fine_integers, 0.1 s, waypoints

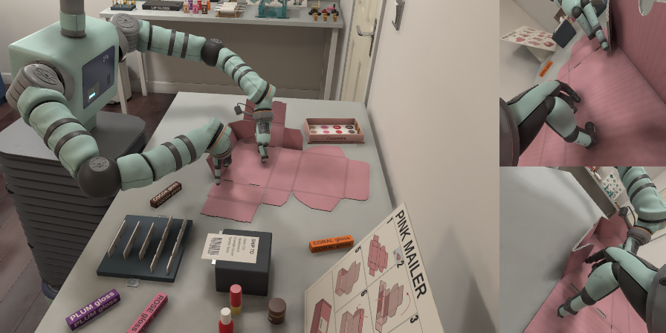R 506 -86 28, 1 0 -100, 5 100 0, 62, tips 13 -10 103, 12 91 103, 5 36 62. L 593 51 1, 1 0 -100, -32 95 -1, 28, tips 13 -11 90, 13 -68 91, 5 -37 62. Base. Camera 771 -1044 726, -16 81 -56, 98 20 1
50640,-8595,2762,836,31313,-31,6166,1273,-1046,10302,1207,9143,10277,547,3616,6214,59344,5070,76,-5160,30921,-86,2845,1275,-1116,9045,1293,-6763,9124,481,-3678,6241,0,0,0

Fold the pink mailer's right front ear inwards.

51543,-9587,3094,843,31332,-7,6199,1292,-967,10347,1233,9208,10272,545,3614,6202,59344,4993,-1344,-5170,31011,-21,2965,1375,-1188,9067,1094,-7022,9345,573,-3686,6206,5,74,2
